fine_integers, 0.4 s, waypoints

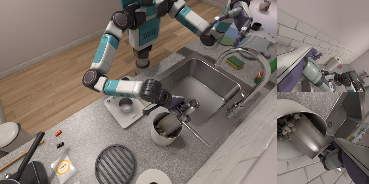R 627 -260 1051, 94 14 -32, -32 70 -63, 0, tips 16 50 117, 24 54 121, 5 41 117, -8 29 63, -17 31 56. L 522 -30 1327, -14 -93 -33, -99 11 10, 93, tips 15 10 122, 21 -103 119, 4 -105 123, -13 -106 119, -28 -102 98. Camera 715 -579 1637, -47 34 -81, 62 78 -3
62696,-26049,105077,-8199,17373,-3988,0,1631,5038,11698,2386,5432,12102,515,4110,11695,-758,2896,6313,-1686,3134,5617,52211,-3016,132730,13912,-14521,8773,9310,1496,972,12202,2128,-10340,11906,397,-10491,12290,-1257,-10562,11937,-2836,-10151,9842

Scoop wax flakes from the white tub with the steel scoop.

62974,-24887,105269,-9498,17545,-5351,0,2345,8053,9371,1806,3130,11001,416,3612,11300,-796,2884,6306,-1616,3057,5828,52218,-3011,132733,13912,-14525,8778,9310,1496,972,12202,2128,-10339,11906,397,-10491,12290,-1257,-10562,11937,-2836,-10151,9842
